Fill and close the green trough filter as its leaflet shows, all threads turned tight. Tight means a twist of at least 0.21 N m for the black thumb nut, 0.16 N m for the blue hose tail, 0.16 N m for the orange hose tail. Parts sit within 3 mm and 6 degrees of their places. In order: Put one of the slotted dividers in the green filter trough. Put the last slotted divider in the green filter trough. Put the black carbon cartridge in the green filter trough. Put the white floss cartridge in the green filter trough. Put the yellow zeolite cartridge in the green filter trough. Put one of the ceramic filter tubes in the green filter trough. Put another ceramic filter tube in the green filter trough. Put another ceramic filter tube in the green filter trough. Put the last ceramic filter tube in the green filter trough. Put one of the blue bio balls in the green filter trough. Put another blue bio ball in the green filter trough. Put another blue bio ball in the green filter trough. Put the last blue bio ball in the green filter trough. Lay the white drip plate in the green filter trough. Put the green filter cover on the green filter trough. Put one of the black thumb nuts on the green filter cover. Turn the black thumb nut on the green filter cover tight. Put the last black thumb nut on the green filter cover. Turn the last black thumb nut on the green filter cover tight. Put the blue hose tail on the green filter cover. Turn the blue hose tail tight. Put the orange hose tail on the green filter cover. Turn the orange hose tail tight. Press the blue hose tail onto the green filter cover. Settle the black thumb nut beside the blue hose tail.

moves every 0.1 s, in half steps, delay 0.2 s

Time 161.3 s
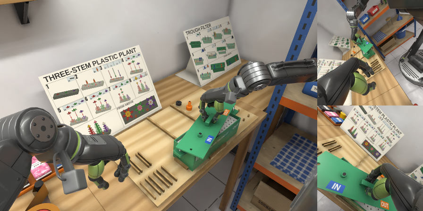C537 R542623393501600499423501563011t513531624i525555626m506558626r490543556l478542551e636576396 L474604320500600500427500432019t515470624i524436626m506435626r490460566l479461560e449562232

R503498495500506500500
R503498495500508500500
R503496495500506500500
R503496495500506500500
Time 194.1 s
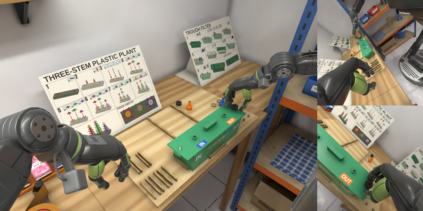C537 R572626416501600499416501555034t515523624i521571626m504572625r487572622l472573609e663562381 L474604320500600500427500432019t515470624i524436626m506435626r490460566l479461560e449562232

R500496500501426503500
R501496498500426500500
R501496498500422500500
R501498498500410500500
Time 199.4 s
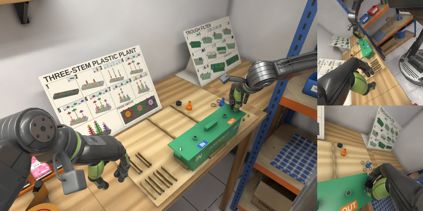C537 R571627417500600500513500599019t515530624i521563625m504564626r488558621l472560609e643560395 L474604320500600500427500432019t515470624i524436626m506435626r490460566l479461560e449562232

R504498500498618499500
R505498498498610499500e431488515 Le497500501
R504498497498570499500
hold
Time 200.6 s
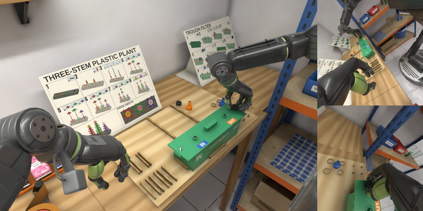C537 R572627418502600500597498526019t515530624i521563625m504565626r488558621l472560609e618557403 L474604320500600500427500432019t515470624i524436626m506435626r490460566l479461560e449562231

R502494496500408500500t499495500i499505500m500506500r500506500l500506500
R503494495500386500500t499493500i499508500m500506500r500512500l501510500
R503492495500382500500i500505500l501509500
R502494496500384500500t500498500r500507500l500508500
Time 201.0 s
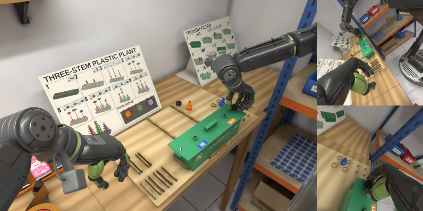C537 R572627418501600500582499557026t515526625i521567625m504568626r487561621l472563609e622554402 L474604321500600500427500432019t515470624i524436626m506435626r490460566l479461560e449562231

R501498498500384500500
R501498498500386500500t500501500
R502498496500390500500
R501496498501402503500
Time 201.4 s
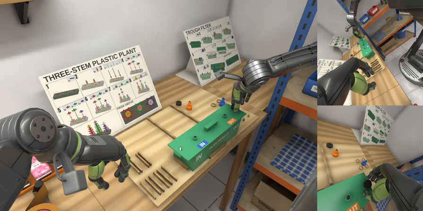C537 R572626417501600499510501599035t515522625i521572625m504572626r487571621l473573609e643556395 L474604320500600500427500432019t515470624i524436626m506435626r490460566l479461560e449562231

R501496498501414503500
R503498499499420502500
R503498499499424502500
R502496501499426502500
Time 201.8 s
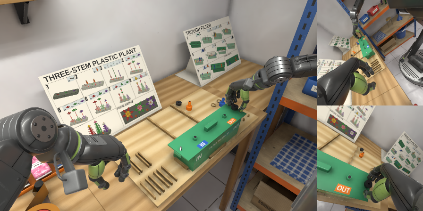C537 R572626416501600500441501580034t515522625i521572625m504572626r487571621l472574609e660561383 L474604320500600500427500432019t515470624i524436626m506435626r490460566l479461560e449562232

R502496501499430502500
R503496499499428502500
R503496499502428501500
R501496498502426501500
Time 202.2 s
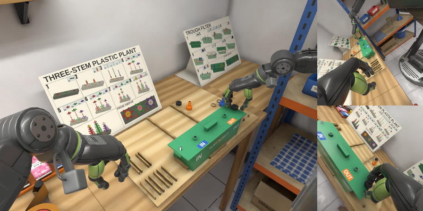C537 R572626416501600499407502538034t515522625i521572625m504572626r487571621l472574609e663562380 L474604320500600500427500432019t515470624i524436626m506435626r490460566l479461560e449562232

R501498498500420500500
R501498498498410499500
R500498500500400500500
R500498500500392500500e412482553
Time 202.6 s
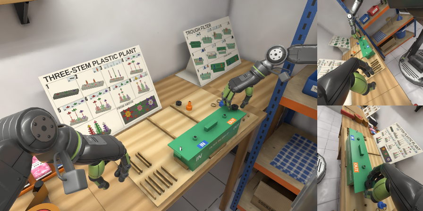C537 R573626417501600500401501483034t515522625i521572625m504572626r487571621l472574609e658560385 L474604320500600500427500432019t515470624i524436626m506435626r490460566l479461560e449562232

R501498498498386499500
R500496500498384499500
R501498498498382499500e401494535
R501498498501382498500
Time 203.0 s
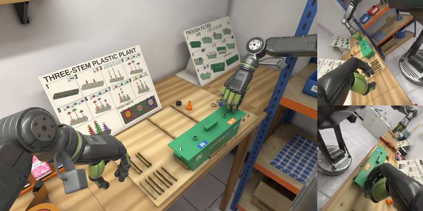C537 R573626417501600500442500418034t515522625i521572625m504572626r487571621l472574609e641557396 L474604321500600500427500432019t515470624i524436626m506435626r490460566l479461560e449562232

R501498498501382498500e412486521
R500502500501382498500
R500502500501380498500e439486508
R501504498501382498500
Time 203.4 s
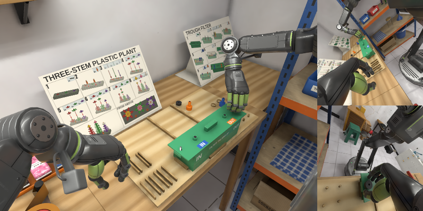C537 R573626417500600499525499403034t515522625i521572625m504572626r487571621l472574609e622556402 L474604320500600500427500432019t515470624i524436626m506435626r490460566l479461560e449562231

R500502500503390499500
R500500500503430499500
hold
R503498499501496498500
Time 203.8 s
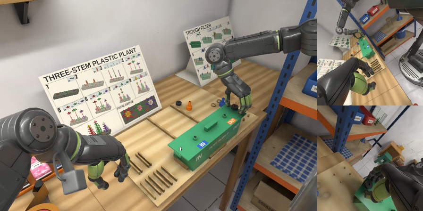C537 R573627418501600499589499455034t515522625i521572625m504572626r487571621l472574609e613554403 L474604320500600500427500432019t515470624i524436626m506435626r490460566l479461560e449562231

hold
Rt500507500i500494500m500493500r500494500l500494500
Rt500503500i500498500m500498500
R501498498502502501500t501509498i500496499m500497499r500494500l500494500
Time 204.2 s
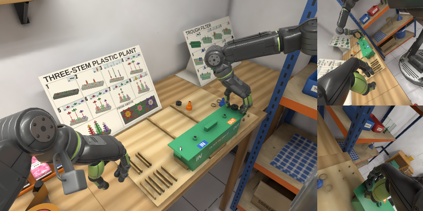C537 R573627418501600500594499466034t515522625i521572625m504572626r487571621l472574609e613553403 L474604320500600500427500432019t515470624i524436626m506435626r490460566l479461560e449562231

Rt500501500i500494500m500494500r500495500l500494500
R503498499500502500500i500495500m500494500r500495500l500495500
Rt500499500i500496500m500495500
R503498499500510500500t500504499i500499499m500499499r500496500l500497500
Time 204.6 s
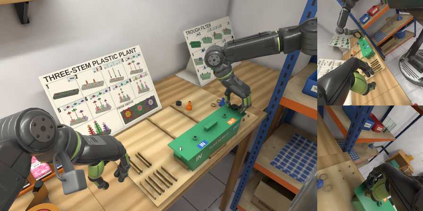C537 R572627418501600500594499465024t515527624i521566625m504567625r487564621l472566609e613553403 L474604320500600500427500432019t515470624i524436626m506435626r490460566l479461560e449562231

R501498498500550500500t501512497i500496499m500499499r500498500e500506500
R504498497502592501500t502518495i499494498m500497498
R504500497502612501500t502518495i499493498m500495498e526514498
R505498496499618502500i499492498m501494498r500499500l500499500
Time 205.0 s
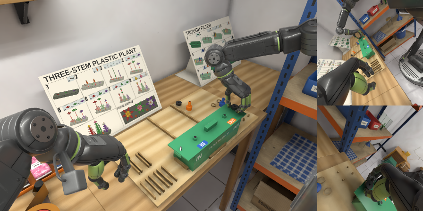C537 R573627418502600500587499450022t514527624i521563625m504564625r487559621l472562609e613554403 L474604320500600500427500432019t515470624i524436626m506435626r490460566l479461560e449562231

R505498496501618503500e557508492
R505498496502616501500
R502498496502616501500
R502498496501616503500e592504468
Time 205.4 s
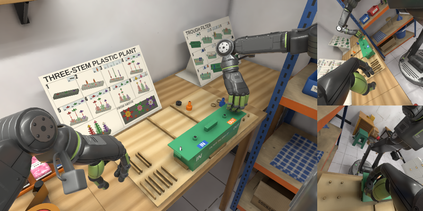C537 R573627417501600500520500402019t514529624i521563625m504564625r487558621l472561609e622557402 L474604320500600500427500432019t515470624i524436626m506435626r490460566l479461560e449562231

R504498497501618503500
R502500496502618501500
R502498496502610501500t504515496i500491497m500493497
R501498498502604501500
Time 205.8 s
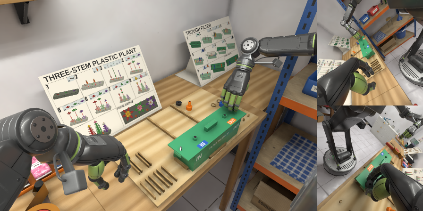C537 R573627417501600499438500422019t514530624i521563625m504565626r487558621l472560609e641558396 L474604320500600500427500432019t515470624i524436626m506435626r490460566l479461560e449562231

R501500498502594501500
R502498496504580502500
R502498496504572502500
R501500498503570499500
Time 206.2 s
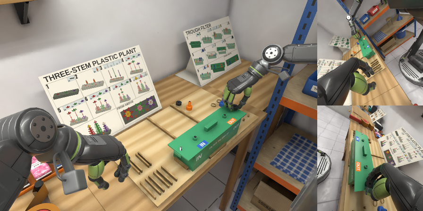C537 R572627417501600499401501487019t515530624i522564625m504565625r487558621l472560609e658561385 L474604320500600500427500432019t515470624i524436626m506435626r490460566l479461560e449562232

R501500498503570499500
R502498496503568499500
R501498498502570501500
R501500498500572500500t501513496i499489497
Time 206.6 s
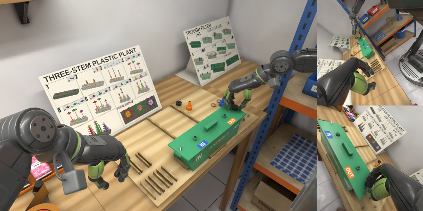C537 R572627417501600499408501539019t516530624i522564625m504565625r487558621l472560609e663562380 L474604320500600500427500432019t515470624i524436626m506435626r490460566l479461560e449562232

R501498498502576501500
R501498498503580499500
R500498500501592498500e437488554
R502498501500606500500
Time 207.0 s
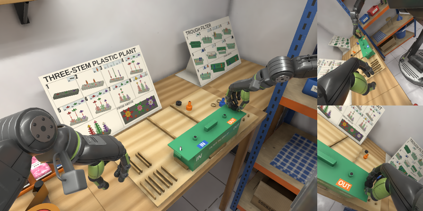C537 R572627416500600499440501580019t516531624i522564625m504565625r487558621l472560609e661562383 L474604320500600500427500432019t515470624i524436626m506435626r490460566l479461560e449562232

R502498501502614501500e394482566 Le498498499
R502498501500618500500
R503498499501618498500e387486546
R504498500501618498500
